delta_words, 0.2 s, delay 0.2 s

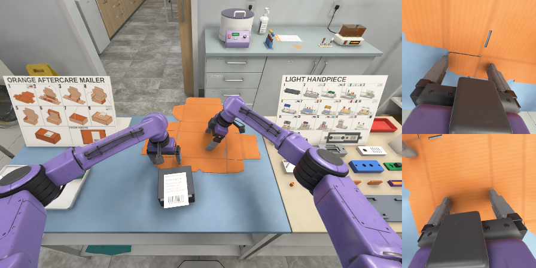R 37 610 508, -43 90 0, 0 0 100, 93. L -139 615 398, 5 100 0, 100 -5 -5, 94. Base. Head 0 49. Camera 630, 0 75 66, 100 0 0

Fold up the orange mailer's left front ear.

R left 1 down 15 near 2 tipaway 0 open 1 L right 13 up 24 away 1 tipright 1
